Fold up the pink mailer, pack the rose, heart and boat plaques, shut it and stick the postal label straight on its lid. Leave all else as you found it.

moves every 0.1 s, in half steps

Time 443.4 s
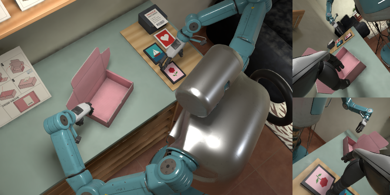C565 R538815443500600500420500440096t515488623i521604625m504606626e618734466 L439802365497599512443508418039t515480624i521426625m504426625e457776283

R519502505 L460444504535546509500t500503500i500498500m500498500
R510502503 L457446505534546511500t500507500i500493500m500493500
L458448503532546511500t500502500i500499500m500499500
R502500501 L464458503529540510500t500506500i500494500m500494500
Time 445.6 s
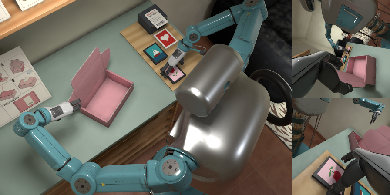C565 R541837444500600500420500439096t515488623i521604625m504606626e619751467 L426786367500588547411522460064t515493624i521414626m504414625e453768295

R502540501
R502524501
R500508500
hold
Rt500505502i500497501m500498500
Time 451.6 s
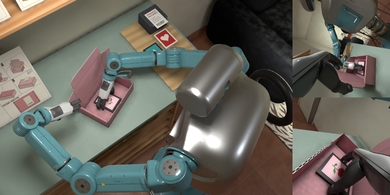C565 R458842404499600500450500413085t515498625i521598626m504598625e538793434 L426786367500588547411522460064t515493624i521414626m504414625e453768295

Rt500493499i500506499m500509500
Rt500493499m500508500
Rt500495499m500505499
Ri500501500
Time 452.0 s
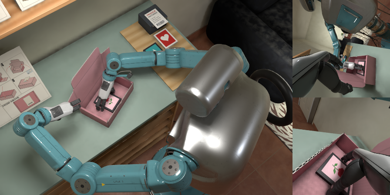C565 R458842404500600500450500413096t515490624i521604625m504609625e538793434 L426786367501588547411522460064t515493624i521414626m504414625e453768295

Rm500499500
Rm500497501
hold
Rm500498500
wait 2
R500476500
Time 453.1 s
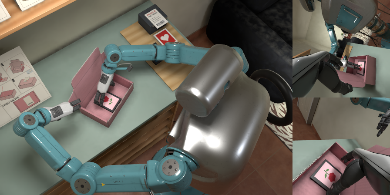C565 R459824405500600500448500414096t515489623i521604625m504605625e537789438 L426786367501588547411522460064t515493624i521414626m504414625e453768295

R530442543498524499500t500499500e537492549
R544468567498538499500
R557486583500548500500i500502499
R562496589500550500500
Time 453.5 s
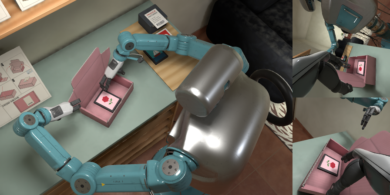C565 R469818420499600500425500434096t515488623i521603625m504605625e550790450 L426786367501588547411522460064t515493624i521414626m504414625e453768295

R562496589498550499500m500501500
R562496589499552498500
R562496587501556498500
R560496580500562500500
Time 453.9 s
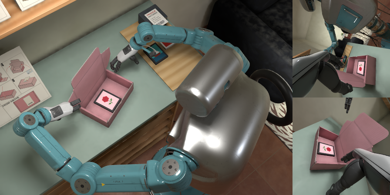C565 R483816439500600500405500470096t515488623i521602626m504606625e570791458 L426786367501588547411522460064t515493624i521414626m504414625e453768295

R559498573500570500500
R559498567501578498500
R558500561501584498500
R557500558500588500500
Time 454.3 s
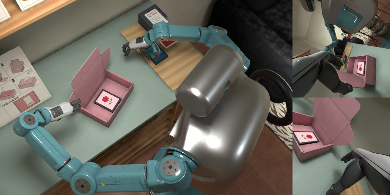C565 R496816453500600500404500529096t515488623i521602626m504606625e586790461 L426786367501588547411522460064t515493624i521414626m504414625e453768295

R557500558500590500500
R557500558501590498500
R558500556501590498500
R558500556501590498500
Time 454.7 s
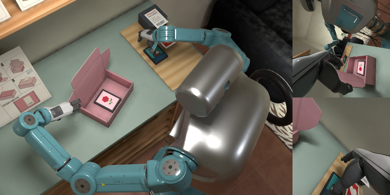C565 R508816466499600500443500582096t515488623i521602626m504606625e590793459 L426786367501588547411522460064t515493624i521414626m504414625e453768295

R556502556501588498500
R551502551501580498500
R543502542499570498500e491474520
R537502539499566498500e502408563
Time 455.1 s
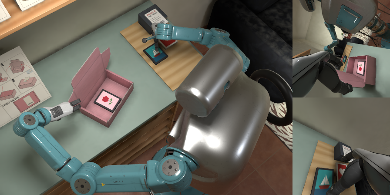C565 R518816477499600500497500600096t515488623i521602626m504606625e589793459 L426786367500588547411522460064t515493624i521414626m504414625e453768295

R544500545501570498500e505370576
R553500551501578498500e501378558
R558500556498584499500e495400536
R558498556498586499500e492420523
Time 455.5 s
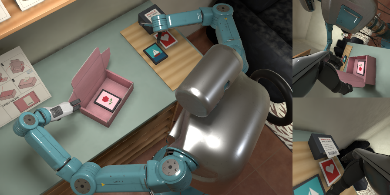C565 R530816488500600500553500585096t515488623i521602626m504606625e589768472 L426785367500588547411522460064t515493624i521414626m504414625e453768295

R549498548500576500500e495446513
R536500536500558500500e494468507
R520500520500532500500e495484503
hold
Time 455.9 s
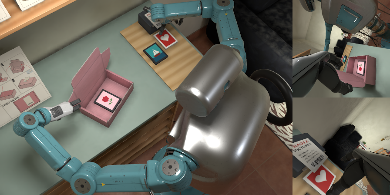C565 R536816495500600500580500560096t515488623i521602626m504606625e587759474 L426786367500588547411522460064t515493624i521414626m504414625e453768295

hold
hold
R500500500
R499502502
R491518512
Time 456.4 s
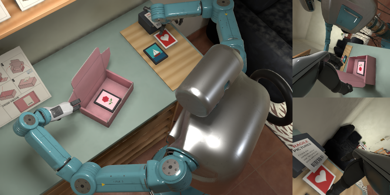C565 R536816495500600500580500561096t515488623i521602626m504606625e587759474 L426786367501588547411522460064t515493624i521414626m504414625e453768295

R481540524
R478562527
R481576526
R488574515
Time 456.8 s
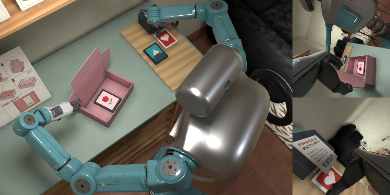C565 R532828500500600499580500561096t515488623i521602626m504606625e581764472 L426786367500588547411522460064t515493624i521414626m504414625e453768295

R497566505
R500552500
R500538500
R500522500
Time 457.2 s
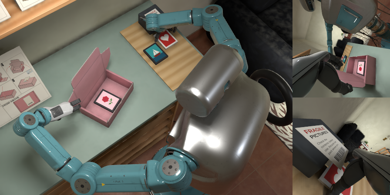C565 R532840501500600500579500561096t515488623i521602626m504606625e579769471 L426786367500588547411522460064t515493624i521414626m504414625e453768295

hold
hold
Rt500506501i500501500m500498500
Rt500512501i500495500m500492500
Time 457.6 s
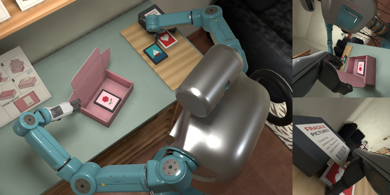C565 R532841501500600500579500561096t515492624i521602626m504605625e579770471 L426786367500588547411522460064t515493624i521414626m504414625e453768295

Rt500514501i500491500m500488500
Rt500506500i500490499m500488500
Rt500503500i500501500m501500500
Rt501514501i500495501m500501500
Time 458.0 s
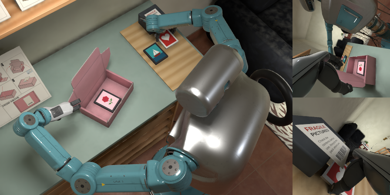C565 R532841501500600500579500561083t515499624i521597625m504597625e579770471 L426786367501588547411522460064t515493624i521414626m504414625e453768295

Rt501526500i500488502m500498500
Rt501527500i499481502m500493501
hold
Rt502527498i499478501m500489500
hold
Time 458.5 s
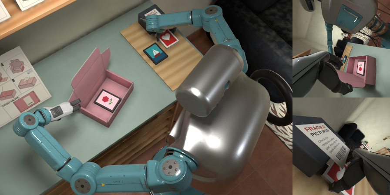C565 R532841501500600500579500561079t515503625i521597626m504597626e579770471 L426786367500588547411522460064t515493624i521414626m504414625e453768295

hold
hold
R504478493
R510454484e520474509
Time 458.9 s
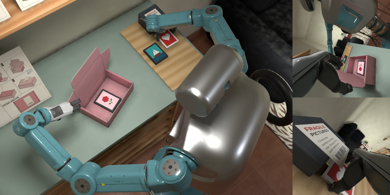C565 R532840500500600500579500561079t515502624i521595626m504596625e579769471 L426786367501588547411522460064t515493624i521414626m504414625e453768295

R519442476
R525438469
R520426470500496500500
R509418473500490500500
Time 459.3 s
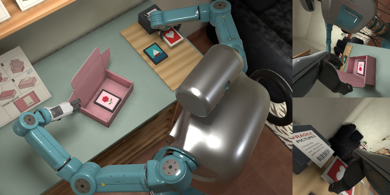C565 R536825494499600501579500562079t515501624i521595626m504596625e587763473 L426786367501588547411522460064t515493624i521414626m504414625e453768295

R488434466499470498500
R469460459499446498500
R454482453498428499500
R445494448500418500500e499490502
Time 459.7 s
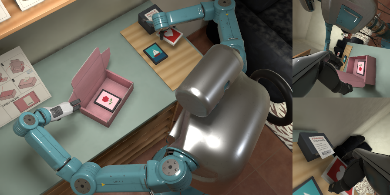C565 R532815487500600500558500582079t515501624i521595626m504596625e589759474 L426786367501588547411522460064t515493624i521414626m504414625e453768295

R441500447500414500500
R439500447498412499500
R441500447498412499500
R442502445499412502500
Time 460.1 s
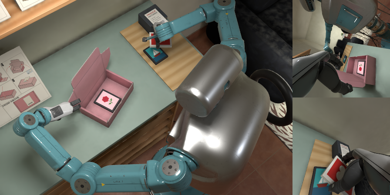C565 R518815474501600500488500599079t515501624i521595626m504596625e589758474 L426786367501588547411522460064t515493624i521414626m504414625e453768295

R442502445499412502500
R439500447498412501500e504492501
R439500447498412501500e498488501
R439500447498412501500
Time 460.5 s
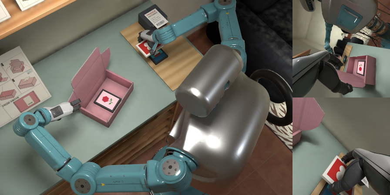C565 R505815462501600501429500571079t515501624i521595626m504596625e590757474 L426786367501588547411522460064t515493624i521414626m504414625e453769295

R439500447498412501500
R439500447499414502500
R441502443499416502500
R442502439498418501500
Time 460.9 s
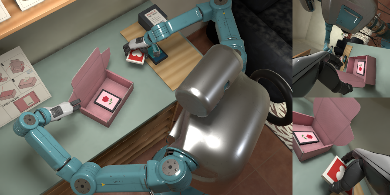C565 R493815450501600501401500513079t515501624i521595626m504596625e584757474 L426786367500588547411522460064t515493624i521414626m504414625e453769295

R443502435498424501500
R442502431498428501500e424496490
R444504421500434500500
R446506415500442500500
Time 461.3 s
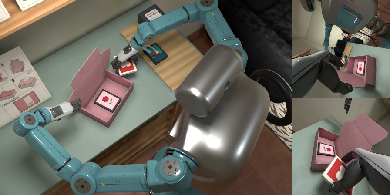C565 R482816437500600500406500465079t515501624i521595626m504596625e568757472 L426786367500588547411522460064t515493624i521414626m504414625e453769295

R449508410499446502500
R450506406499448502500
R450506406500450500500
R452508409500452500500
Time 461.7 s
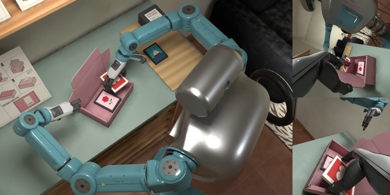C565 R471817417500600500428500430079t515501624i521595626m504596625e548761463 L426786367500588547411522460064t515493624i521414626m504414625e453769295

R460508423499458502500e425512445
R472504443499470502500
R485500471500484500500
hold
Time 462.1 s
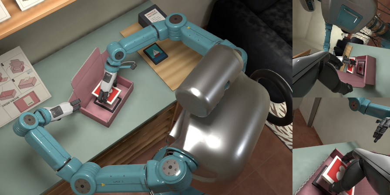C565 R463819402500600500450500414079t515501624i521595626m504596625e536763454 L426786367500588547411522460064t515493624i521414626m504414625e453768295

R498500499499500502500
R500500500
hold
hold
hold
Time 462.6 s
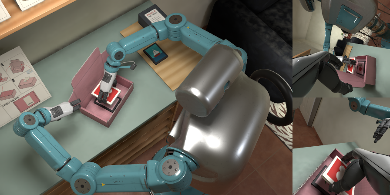C565 R463819401500600500451499413079t515501624i521595626m504596625e537763454 L426786367501588547411522460064t515493624i521414626m504414625e453768295

R499502502
hold
R499500502
hold
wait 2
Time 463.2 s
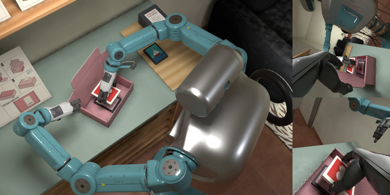C565 R463819402500600499450499413079t515501624i521595626m504596625e537764454 L426786367501588547411522460064t515493624i521414626m504414625e453768295

R500516500
R500536500
R498556499
R498566499
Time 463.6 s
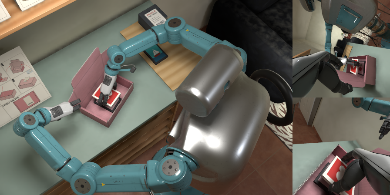C565 R462828402500600499450499413079t515501624i521595626m504596625e537768452 L426786367500588547411522460064t515493624i521414626m504414625e453768295

R498562499
R498550499502500501500
R500536500
R500526500t502522500i500485501m500494500e497506495
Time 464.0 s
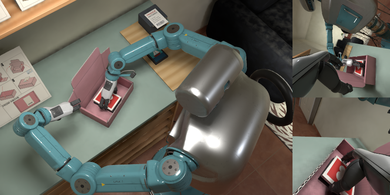C565 R462838402500600500450500413079t515501624i521595626m504596625e536774449 L426786367500588547411522460064t515493624i521414626m504414625e453768295

R500514500500500500500t500507501i500495501m500498500
Rt500499500i500501500m500501500
Rt500499500
Rt500499500i500502500m500502500
Rt500499500i500502500m500503500
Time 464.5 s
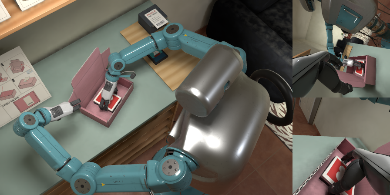C565 R462839402500600500451500413084t515498624i521598626m504597625e536774449 L426786367500588547411522460064t515493624i521414626m504414625e453769295

Rt500494500i500504500m500506500
Rt500490499i500507499m500508500
Rm500505500
Ri500502499
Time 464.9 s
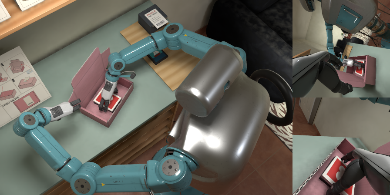C565 R462839402500600500451500413096t515489624i521604625m504605626e536774449 L426786367500588547411522460064t515493624i521414626m504414625e453769295

hold
hold
hold
hold
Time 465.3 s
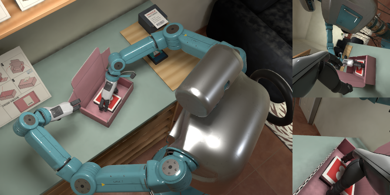C565 R462839402500600500450500413096t515489623i521601626m504605626e536774449 L426786367500588547411522460064t515493624i521414626m504414625e453769295

R500476500
R500450500
R501426502
R504416509
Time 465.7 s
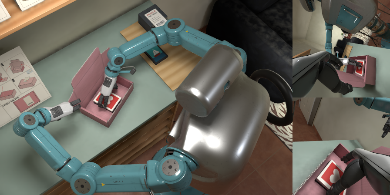C565 R462827402500600500450500413096t515489623i521601626m504605626e536769452 L426786367501588547411522460064t515493624i521414626m504414625e453769295

R515430529500502500500
R528454551500504500500m500501500e537470539
R539476572498506499500e552480545
R546488584499508498500e563490545
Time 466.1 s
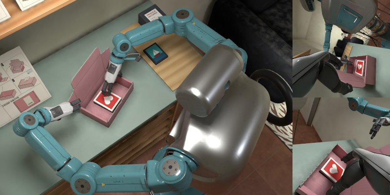C565 R469818415499600500447500415096t515489623i521601626m504606626e544763460 L426786367501588547411522460064t515493624i521414626m504414625e453768295

R549496589501508498500e566496540
R547496589500506500500t500499500i500505499e567494536
R549496589500506500500e566492532
R551496588501508498500
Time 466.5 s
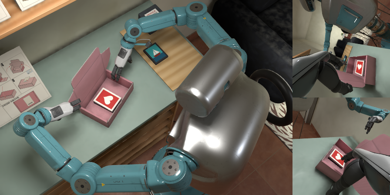C565 R480817434499600500443500418096t515488623i521605624m504606626e559761468 L426786367501588547411522460064t515493624i521414626m504414625e453769295

R554496585501510498500
R560496580500512500500i500501500
R568498574500516500500
R572498571500518500500
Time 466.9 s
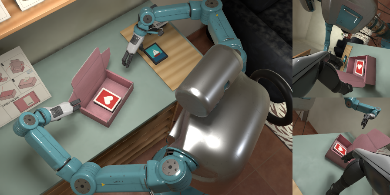C565 R493816451499600500434500425096t515488623i521606624m504606626e575760473 L426786367501588547411522460064t515493624i521414626m504414625e453769295

R577500568501518498500e580482509
R578500566501518498500e584478503
R578498566500518500500
R574500563498518499500
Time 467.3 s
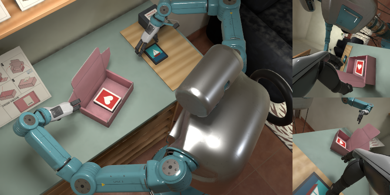C565 R510816466499600500425500434096t515488623i521606624m504606626e594756474 L426786367501588547411522460064t515493624i521414626m504414625e453769295

R562500554501514498500
R546500539501510498500
R525500521
R509500506500502500500
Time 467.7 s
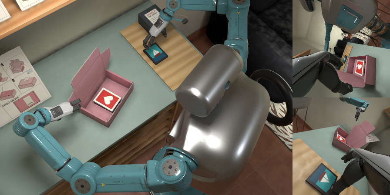C565 R519816473500600500421500439096t515488623i521606624m504606626e603754472 L426786367501588547411522460064t515493624i521414626m504414625e453769295

hold
hold
hold
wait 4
R499520498
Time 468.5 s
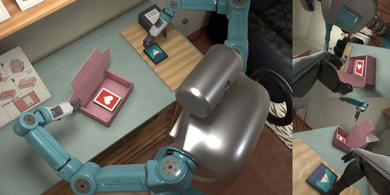C565 R519816473500600500420500440096t515488623i521606624m504606626e603754472 L426786367500588547411522460064t515493624i521414626m504414625e453769295

R499542498
R501564498
R500576500
R501572498
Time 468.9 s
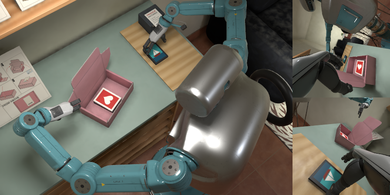C565 R518828472500600500420500439096t515488623i521606624m504606626e601758472 L426786367500588547411522460064t515493624i521414626m504414625e453769295

R501560498
R500550500
R500542500e485512500
R500524500
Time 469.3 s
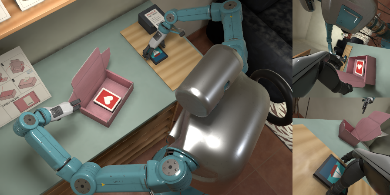C565 R518840472500600500420500439096t515488623i521606624m504606626e598762472 L426786367500588547411522460064t515493624i521414626m504414625e453768295

hold
hold
Rt500505501i500497501m500498500
Rt500510501i500492501m500492500
